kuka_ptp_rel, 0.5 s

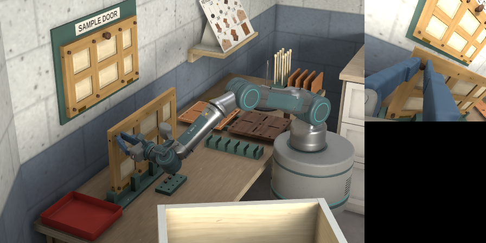R joints -61 62 62 -99 82 -65, 610 554 308, 96 -29 4, -29 -94 17, 13. Torso joints 136. Base. Camera -474 2214 1310, 40 -81 -43, -90 -45 0

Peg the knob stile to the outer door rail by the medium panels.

PTP_REL {A1 0.83, A2 0.65, A3 0.10, A4 -3.43, A5 -0.43, A6 1.73}
GRIP(9.3)
